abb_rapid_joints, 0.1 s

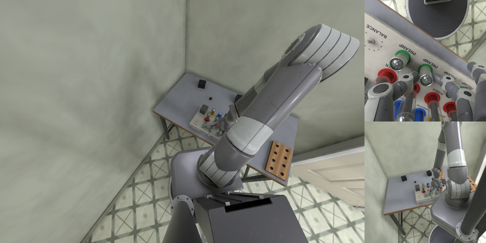R joints 52 37 15 138 -42 12 -83, 331 -197 892, 0 5 -100, 19 98 5, 25, tips 0 -24 176, 30 95 176, 0 24 178, -30 94 176. Torso joints 877. Camera 5 146 1728, 48 -8 -87, -16 -99 0
MoveAbsJ [52.3,36.6,14.8,137.8,-42.3,12.0,-83.1], vmax, fine, tool0;
g_MoveTo 25.1;
Set_thumb [0.0,-24.0,175.6];
Set_index [30.3,95.2,175.6];
Set_middle [0.0,24.4,178.0];
Set_ring [-30.3,94.4,175.6];
Set_torso [876.6];

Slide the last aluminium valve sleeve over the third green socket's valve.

MoveAbsJ [54.6,34.8,17.3,138.3,-41.9,14.1,-84.7], vmax, fine, tool0;
g_MoveTo 31.4;
Set_thumb [0.0,-28.0,175.6];
Set_index [30.3,94.9,175.7];
Set_middle [0.0,28.4,177.9];
Set_ring [-30.3,95.4,175.6];
